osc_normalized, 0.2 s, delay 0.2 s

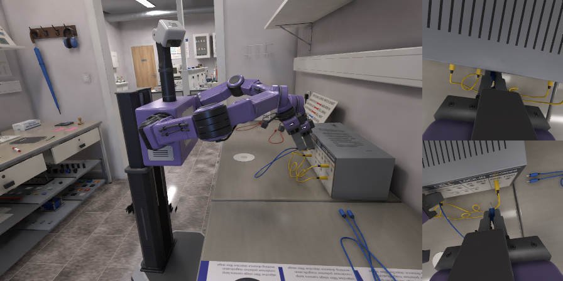R 588 -132 175, 43 0 -90, 1 -100 0, 11. L 665 39 114, 40 1 -92, 1 -100 -1, 12. Base. Camera 396 -1003 486, -16 94 -31, 99 15 -6

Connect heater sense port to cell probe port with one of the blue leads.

[0.000, 0.000, 0.000, 0.000, 0.000, 0.000, 1.00, -0.040, 0.004, 0.000, 0.000, 0.000, 0.000, 0.99, 0.003, 0.000, -0.001]
